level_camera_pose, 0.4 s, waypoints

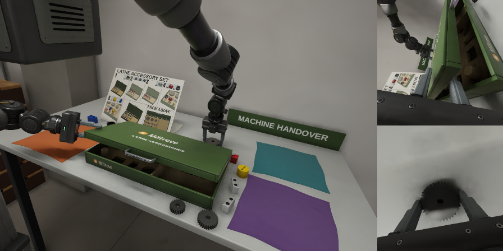R 165 475 866, 7 98 16, 92 0 -38, 74. L -312 380 689, 98 17 13, -14 96 -23, 33. Base. Camera 491, 4 42 91, 100 -10 0
R541619466507598516592500462074 L422595422598517513486596477033 B500500500

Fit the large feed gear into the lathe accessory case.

R542616466507598516592500462064
